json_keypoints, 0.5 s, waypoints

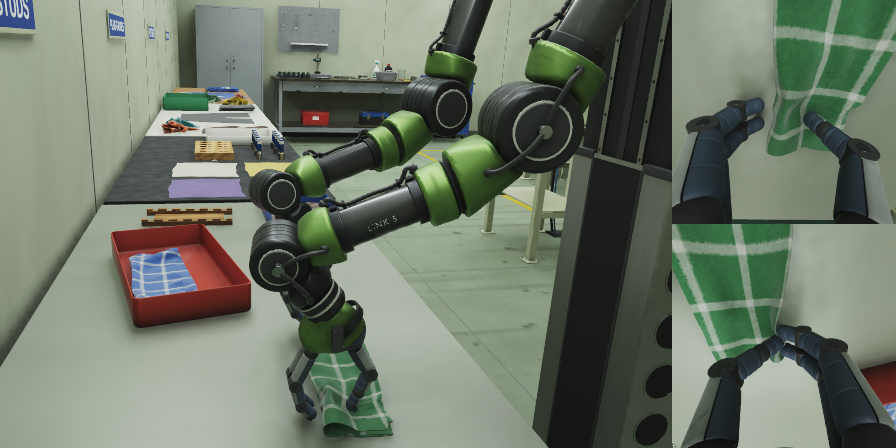R 442 -123 855, 8 0 -100, 100 4 8, 0, tips 0 -9 143, 12 1 145, -12 2 145. L 447 137 841, -2 0 -100, -100 3 2, 43, tips 0 31 145, 12 -30 147, -12 -29 146. Base. Camera 618 836 1316, -22 -93 -29, -97 22 4
{"right": {"points": [433.0, -123.3, 974.2, 432.0, -123.7, 853.8, 451.9, -122.9, 855.3], "thumb": [0.0, -8.8, 142.8], "index": [11.5, 1.4, 145.3], "middle": [-11.5, 1.8, 145.2]}, "left": {"points": [449.6, 137.6, 960.8, 416.0, 138.5, 841.3, 479.0, 136.4, 840.2], "thumb": [0.0, 30.7, 145.5], "index": [11.5, -29.6, 146.8], "middle": [-11.5, -29.2, 146.2]}, "base": [0.0, 0.0, 0.000]}

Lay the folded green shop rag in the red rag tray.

{"right": {"points": [432.7, -123.2, 974.2, 432.0, -123.7, 853.8, 451.9, -122.9, 855.3], "thumb": [0.0, 8.5, 133.7], "index": [11.5, -12.7, 137.7], "middle": [-11.5, -12.4, 137.5]}, "left": {"points": [449.7, 137.4, 955.7, 416.0, 138.3, 836.2, 479.3, 136.2, 835.1], "thumb": [0.0, 31.1, 145.4], "index": [11.5, -29.8, 146.7], "middle": [-11.5, -29.3, 146.1]}, "base": [0.0, -0.1, 0.000]}
